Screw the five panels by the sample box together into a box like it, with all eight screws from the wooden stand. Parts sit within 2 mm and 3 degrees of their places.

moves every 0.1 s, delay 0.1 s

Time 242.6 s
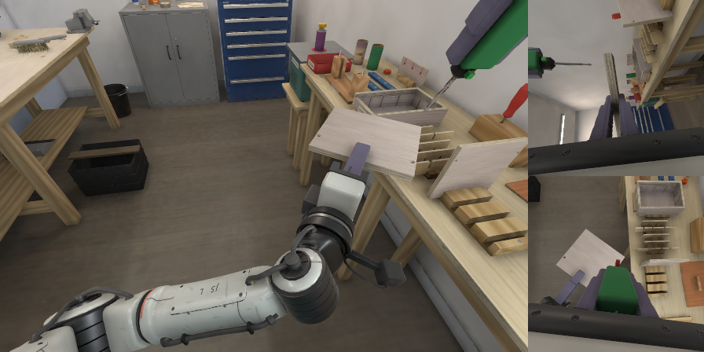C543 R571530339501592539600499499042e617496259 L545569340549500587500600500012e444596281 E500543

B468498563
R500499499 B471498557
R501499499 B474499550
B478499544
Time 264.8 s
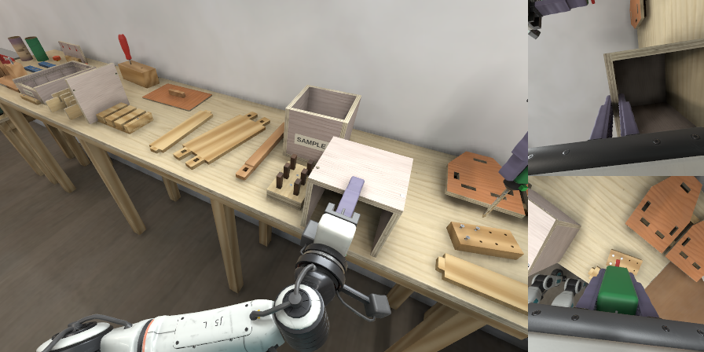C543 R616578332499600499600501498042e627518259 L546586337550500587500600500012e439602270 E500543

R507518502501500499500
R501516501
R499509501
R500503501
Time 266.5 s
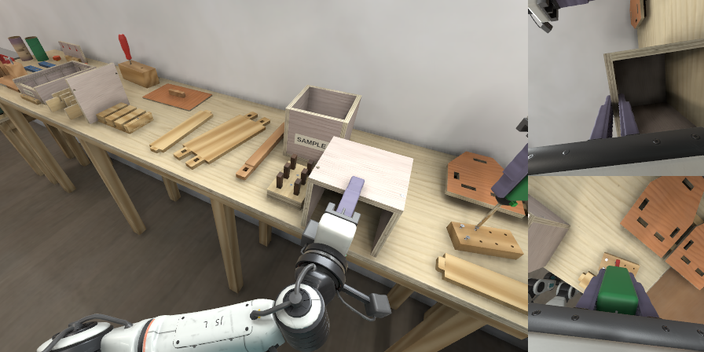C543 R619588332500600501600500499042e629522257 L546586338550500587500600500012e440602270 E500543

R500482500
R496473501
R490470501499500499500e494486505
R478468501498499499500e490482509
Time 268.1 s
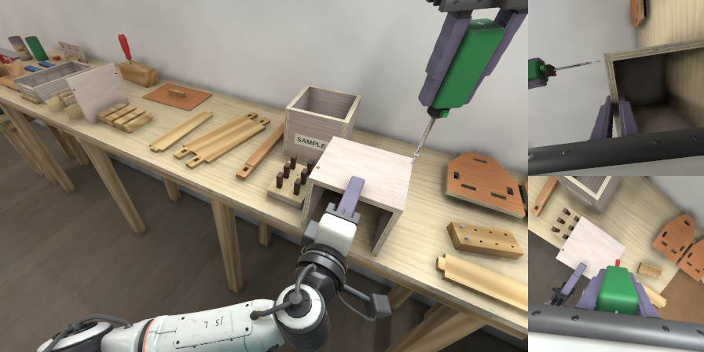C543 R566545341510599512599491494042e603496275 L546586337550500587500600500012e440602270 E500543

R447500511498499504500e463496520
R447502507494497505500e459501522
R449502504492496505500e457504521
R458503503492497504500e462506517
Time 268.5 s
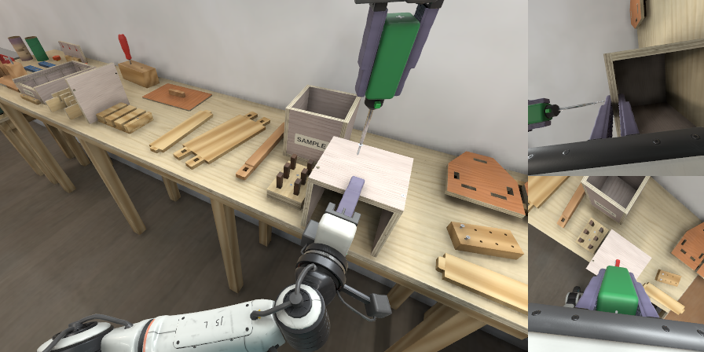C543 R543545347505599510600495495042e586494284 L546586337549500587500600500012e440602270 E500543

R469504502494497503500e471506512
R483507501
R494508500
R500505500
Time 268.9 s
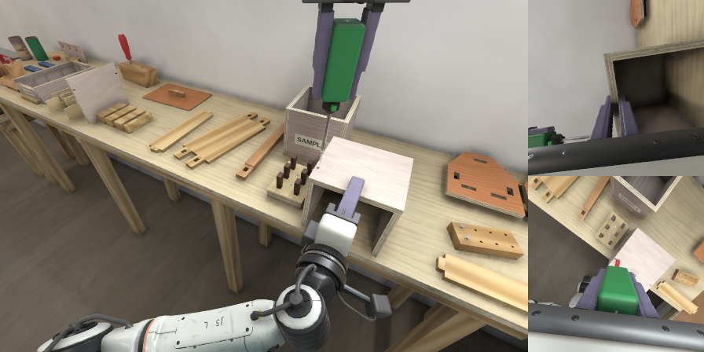C543 R529547347501600501600499499042e574497289 L546586337550500587500600500012e440602270 E500543

R501502501
R500500501499500500500
hold
hold
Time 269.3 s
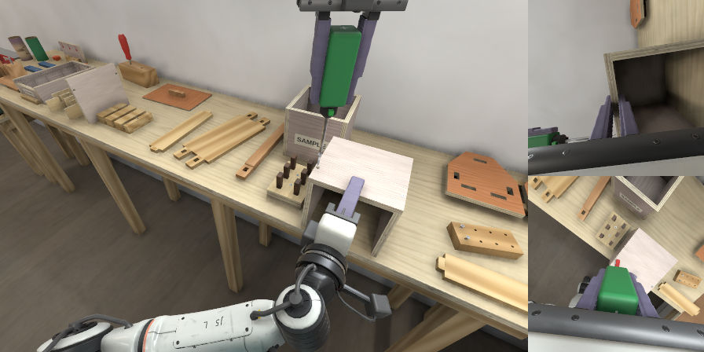C543 R528549348500600501600500499042e574498290 L546586337550500587500600500012e440602270 E500543

hold
R501501501
R501505501
R501508501
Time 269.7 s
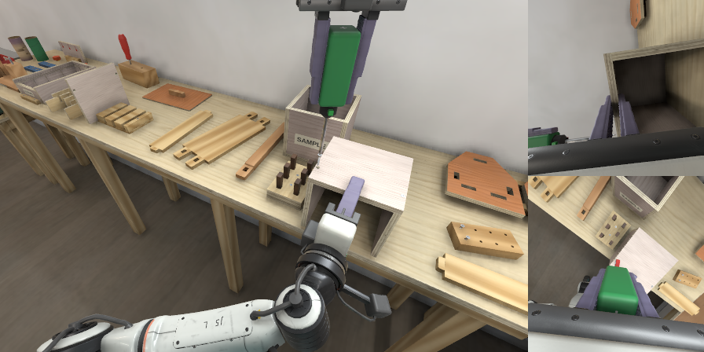C543 R528549348500600500600500499042e574498290 L546586337550500587500600500012e440602270 E500543

R501510501
R501510501
R501510501
R500509501
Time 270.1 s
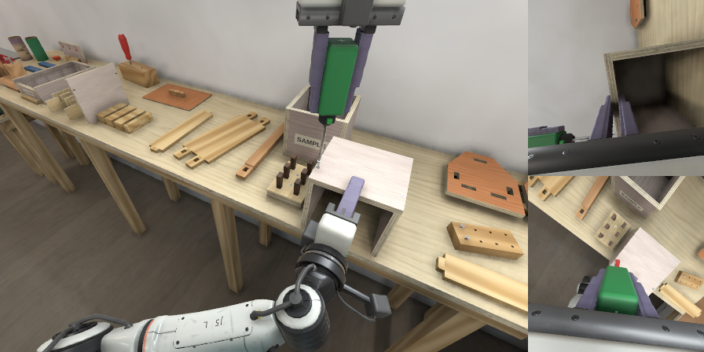C543 R529553348500600500600500499042e575500291 L546586337550500587500600500012e440602270 E500543

R500509500
hold
hold
hold
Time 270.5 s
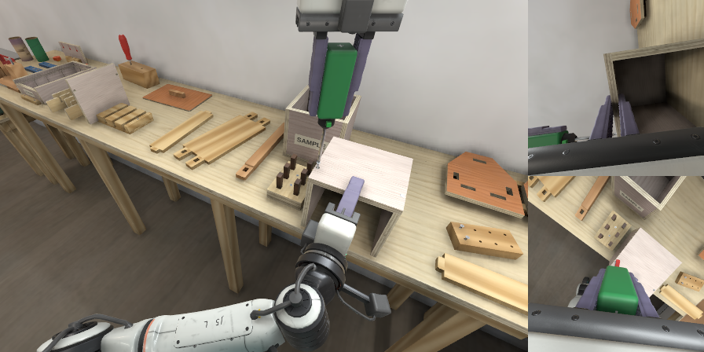C543 R529554348500600501600500499042e576500291 L546587338550500587500600500012e440602270 E500543

hold
R500507501
hold
hold
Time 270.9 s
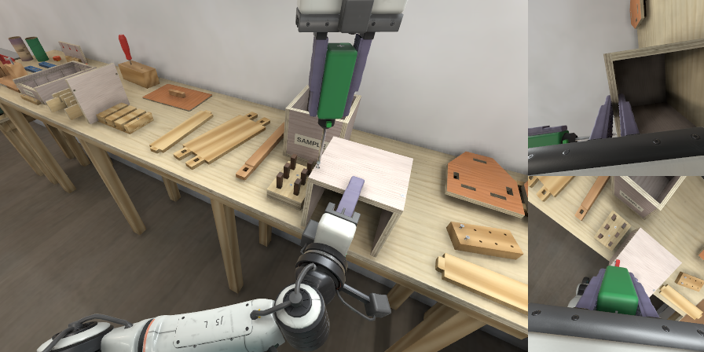C543 R529554348500600501600500499042e576500291 L546586338550500587500600500012e440602270 E500543

R500507500
hold
hold
R500507501
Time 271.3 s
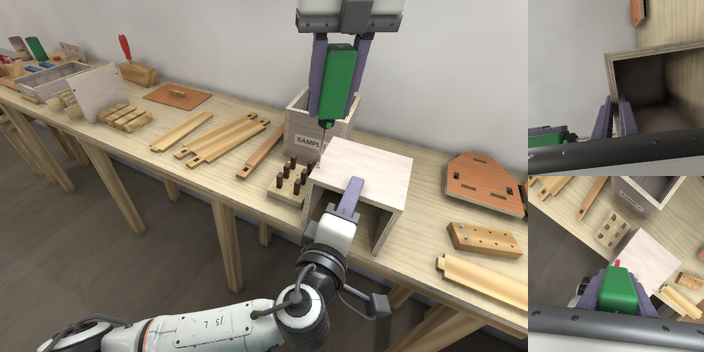C543 R529555348501600501600499499042e576500291 L546586338550500587500600500012e440602270 E500543

hold
hold
hold
R500508500
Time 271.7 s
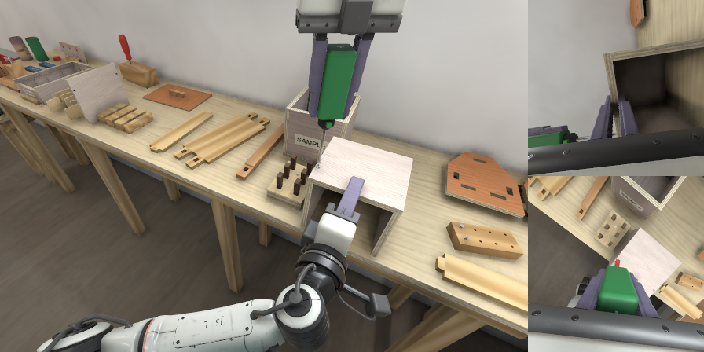C543 R529555348501600501600499499042e576501291 L546586338550500587500600500012e440602270 E500543

R500510500
R500511501
R500512501
R500512501
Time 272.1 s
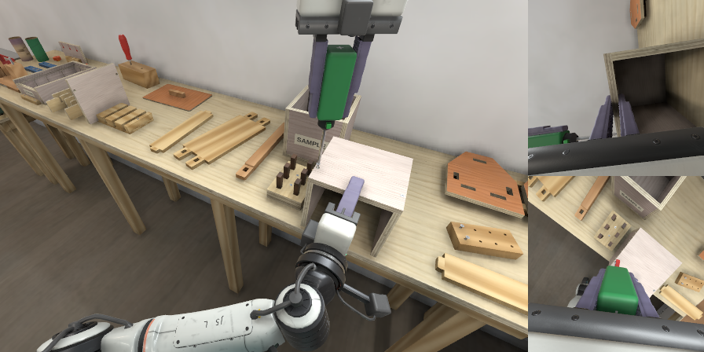C543 R529555348501600502600499500042e576501291 L546587338550500587500600500012e440602270 E500543

R500513501
hold
hold
hold
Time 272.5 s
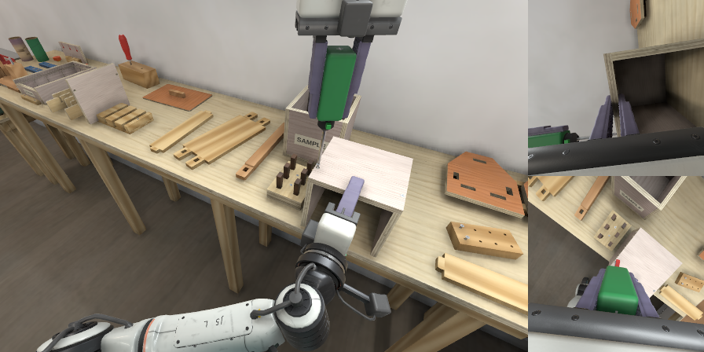C543 R529555348501600502600499500042e576501291 L546587338550500587500600500012e440602270 E500543

hold
hold
hold
hold
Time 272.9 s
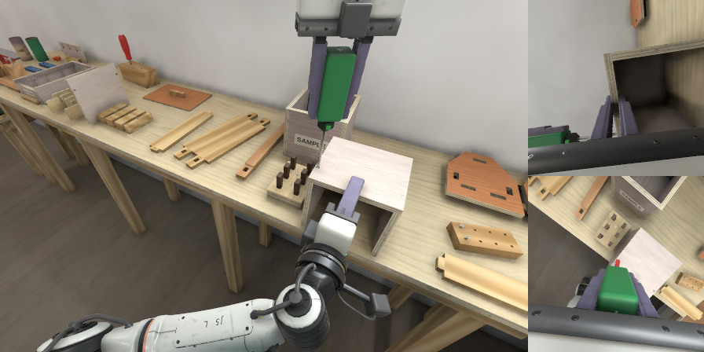C543 R529556348501600501600499500042e576501291 L546586338550500587500600500012e440602270 E500543

R501511501
R501513501
R500515501
R500517501
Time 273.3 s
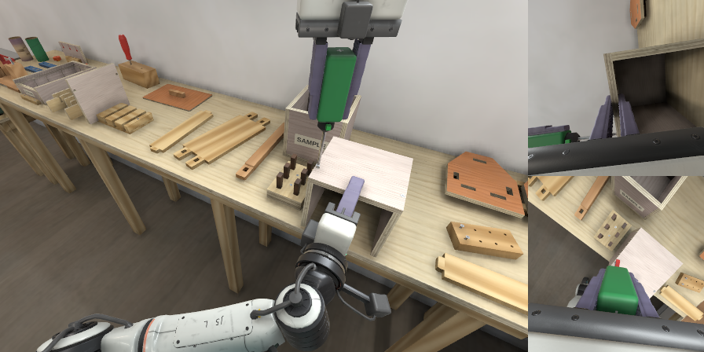C543 R529556348500600501600500500042e577501291 L546587338550500587500600500012e440602270 E500543

R500517501
R501518501
R501518501
R501519502
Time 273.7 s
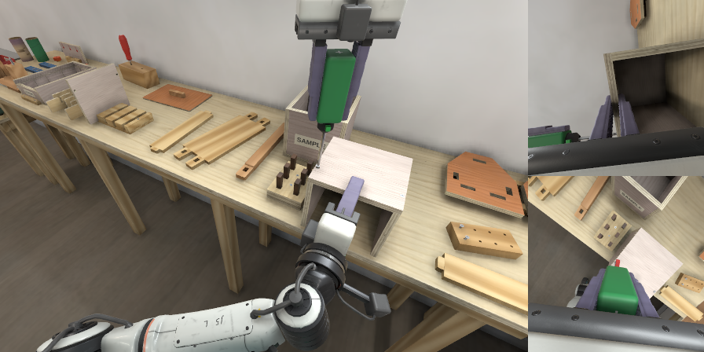C542 R529556348501600502600499500042e577501292 L546587338550500587500600500012e440602271 E500543

hold
hold
R500519501
hold
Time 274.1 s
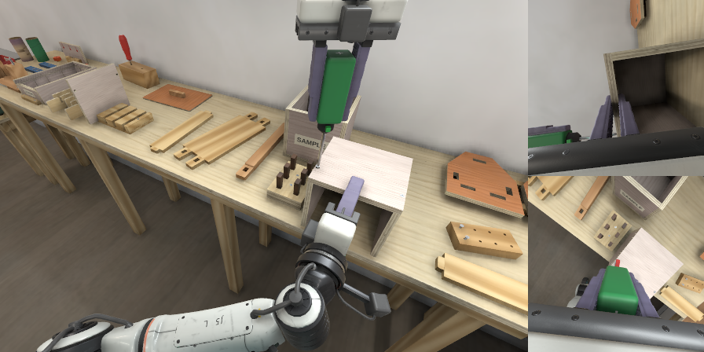C542 R529557348500600502600500500042e577502292 L546587338550500587500600500012e440602271 E500543

hold
R501519502
hold
R501519502
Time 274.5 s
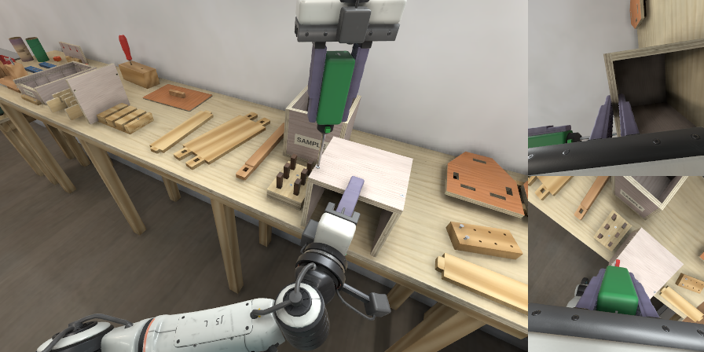C542 R529557348501600502600499500042e577502292 L546587338550500587500600500012e440602271 E500543

R500519501
R500519501
hold
R501519502
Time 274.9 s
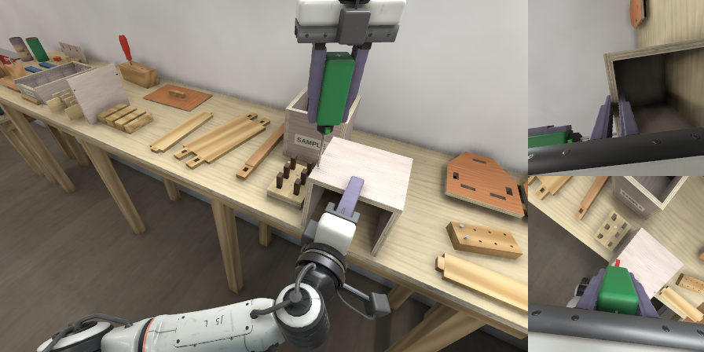C542 R529557348501600502600499500042e577502292 L546587338550500587500600500012e440602271 E500543

hold
R501519502
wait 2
R501520501
hold
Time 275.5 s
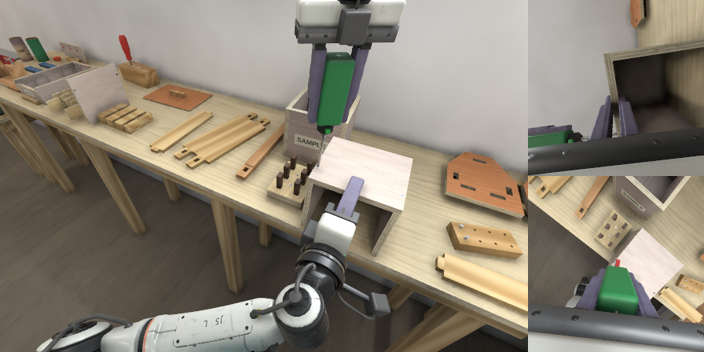C542 R529557348501600502600499502042e577502292 L546587338550500587500600500012e440602271 E500543

hold
hold
R500506502
R503493501
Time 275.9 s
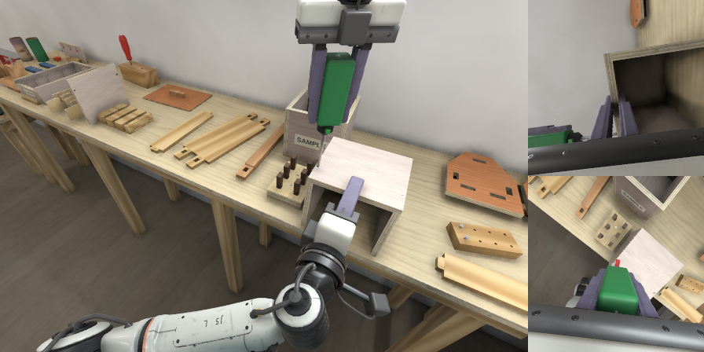C542 R529557348500600502600500502042e578502292 L546587338550500587500600500012e440602271 E500543

R519485496501502500500
R537480489505501500500 L500504501
R547483486507500501500e550490474 L500494501499500501500
R550489486507500500500e551494470 L501481501500501502500
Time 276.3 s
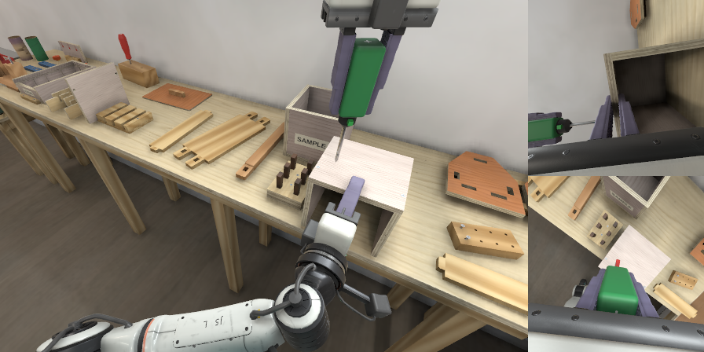C543 R539551345500600506600500499042e585500287 L546586337550500587500600500012e439602270 E500543

R551492484506500500500e548500469 L506469501499504509500e504480525
R550491483506500500500e545505468 L512462500499507514500e507469536
R551491484507500500500e542509467 L517463501498510518500
R551492485507500499500e539512466 L518469501498512521500
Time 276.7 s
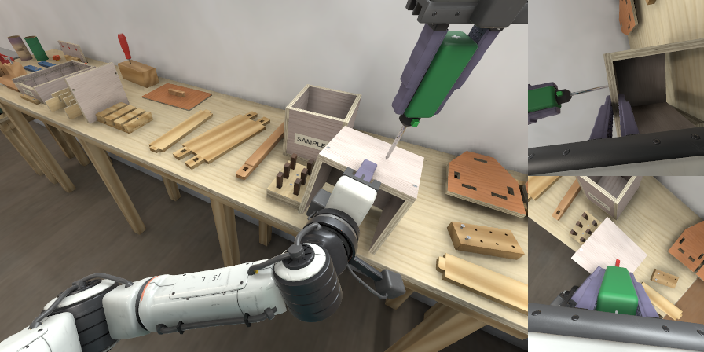C543 R562548338500599517600501499042e607499273 L549575337555518582479598492012e442593280 E500543

R551492484507500499500e535515466 L517472499500513522500
R551491484506500500500e532518465 L516477497501513521500
R551491484506500500500e528520465 L515483495503515521500
R551492484507500499500e525523466 L514488492505517521500
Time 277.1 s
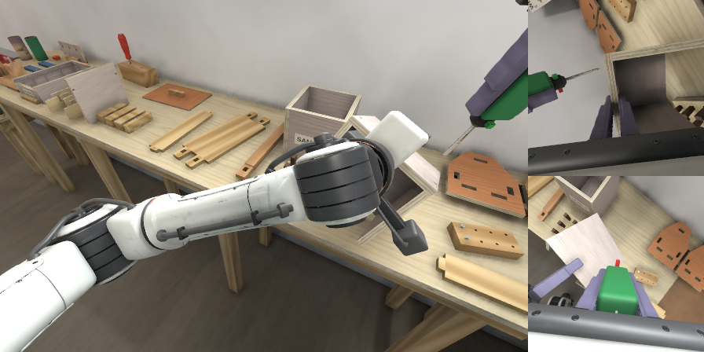C543 R582545332500596527600501499042e623506257 L556566336559541569448585494012e448571295 E500543

R548492485507500499500e521523468 L511494491506518520500
R544492486506501500500 L510496489506519519500
R533494489504501500500 L508500488508519518500
R522495493503500499500 L507503487509520517500
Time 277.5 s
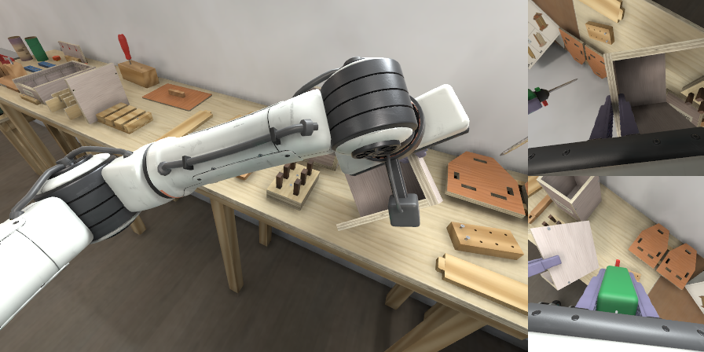C543 R605542325500593537600501499042e632517243 L562564332561560552423561520012e452555301 E500543

R510497496 L504507486509520517500
L501508486510520517500e503489501
L499510485512521516500e501491501
L497512485513522514500
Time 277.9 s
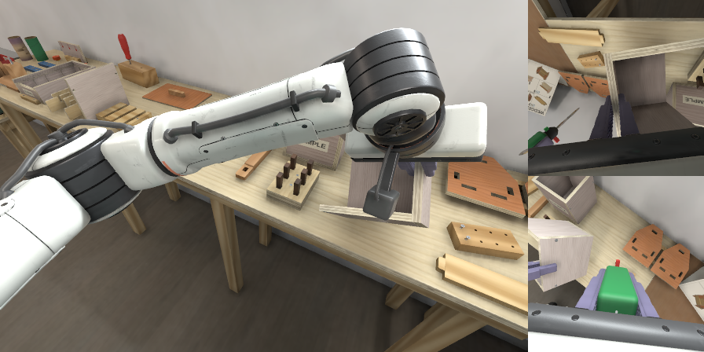C543 R609541323501592539600500499042e634520239 L564567326559569542421539547012e454547301 E500543

L494514486513522513500
L491516487514521513500
L490514488516521512500
L488511489517521511500
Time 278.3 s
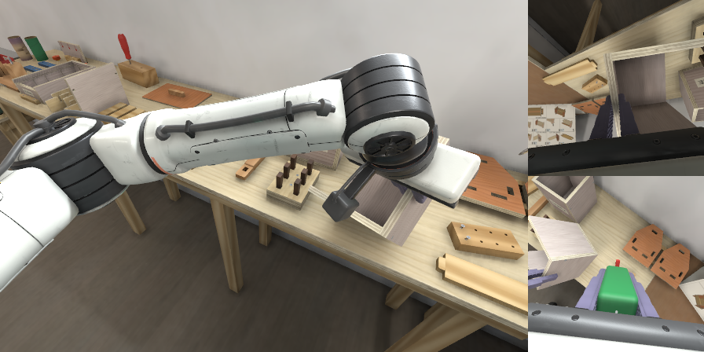C543 R609541323501592539600500499042e634520239 L562576319557575535440508579012e451544302 E500543

L485507491519520510500
L484504492521519508500
L483504495523517507500
L483506497524516507500
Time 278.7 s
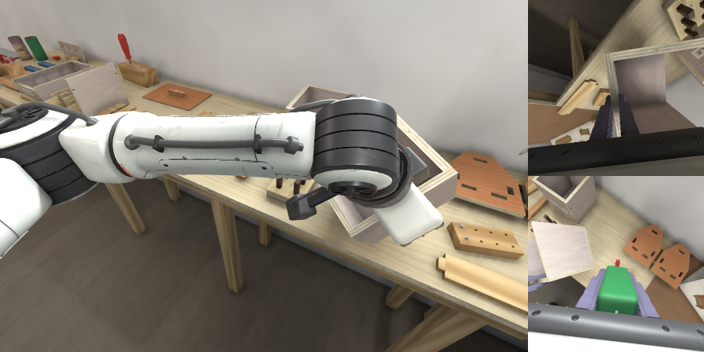C543 R609541323500592539600500499042e634520239 L555580316557572539467477592012e445541303 E500543

L483510499525513507500
L484513501526510506500
L485517505527507505500e492512499
L486520507528505505500
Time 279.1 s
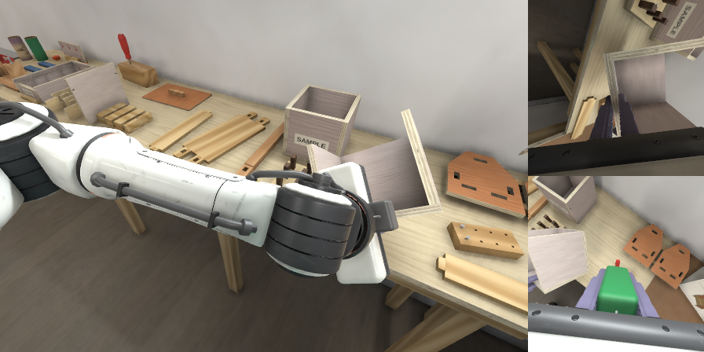C543 R609541323500592539600500499042e634520239 L548586316559561553488441580012e438540303 E500543

L488523509529503505500
L490525510529501505500
L491528512529499504500
L493529513529497504500
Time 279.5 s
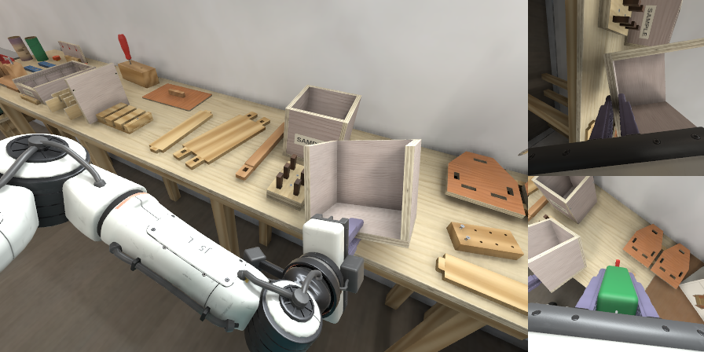C543 R609541323501592539600500499042e634520239 L543599320557539573497413549012e439549302 E500543

L494530514529496503500
L495530513527496502500
L496527509522497502500
L498521505515498501500e510532485
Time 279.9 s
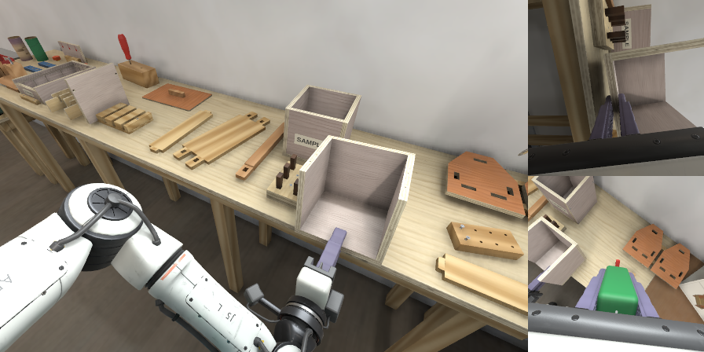C543 R609541323501592539600500499042e634520239 L540612325551511585499401514012e449565298 E500543

L499517502509499500500e500528487
L499515501e499520490
L500509500
L500505499
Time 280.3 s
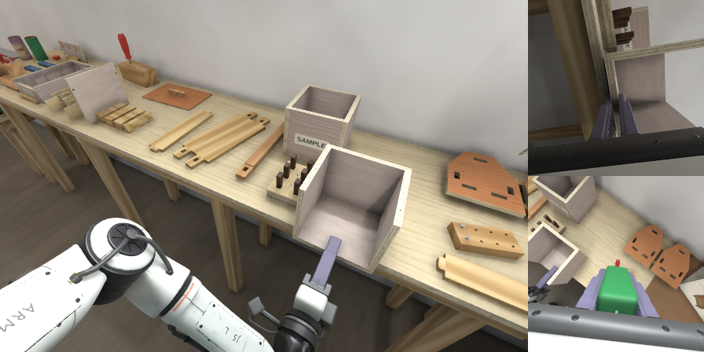C543 R609541323501592539600500499042e634520239 L540622327550501587501400501012e451576292 E500543

L500501499
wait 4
R500498499
hold
R499498499
hold
hold
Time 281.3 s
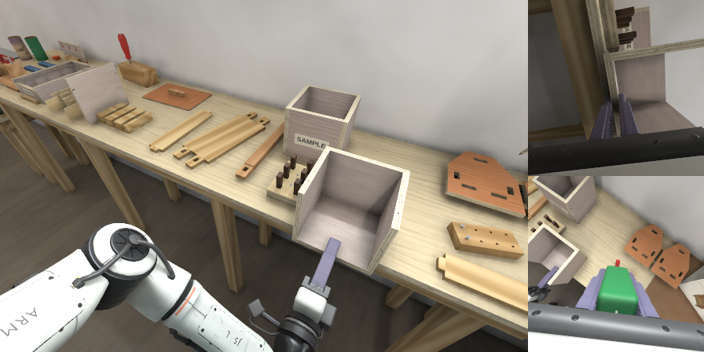C543 R609541323501592539600500499042e634520240 L540623327549500587500400500012e451577292 E500543

L500500499500500500524
hold
hold
hold
L498500499500501500500
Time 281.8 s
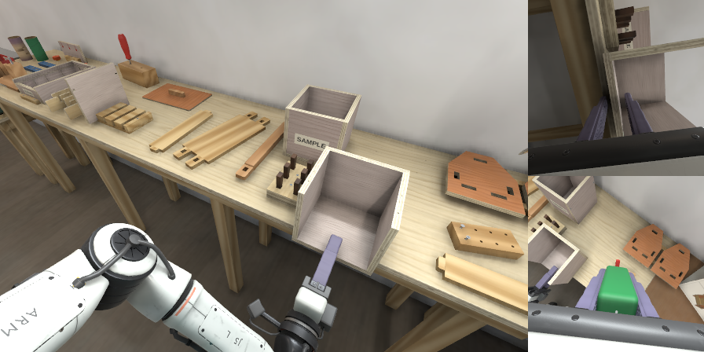C543 R609541323501592539600500499042e634520240 L540622327549500587500400500035e452577292 E500543

L493500490500508500500e483496505
L486501480500515500500e464495506
L481499474501520500500e454490507
L480495473500521500500e458481509
